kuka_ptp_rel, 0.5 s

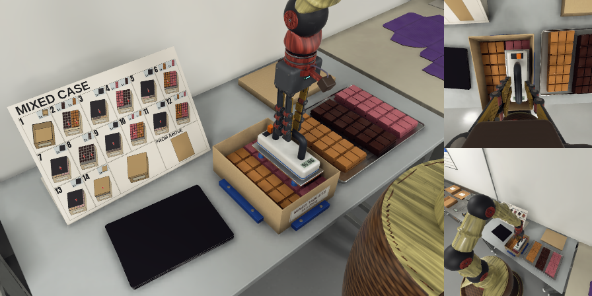R joints 1 4 42 107 0 27 -1, 465 -8 171, 0 0 -100, 0 -100 0, 32. Torso joints 367. Base. Camera -6 545 778, 58 -43 -69, -60 -80 -1

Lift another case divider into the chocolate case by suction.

PTP_REL {A1 -0.02, A2 -0.20, A3 -0.05, A4 0.17, A5 -0.05, A6 0.12, A7 0.06}
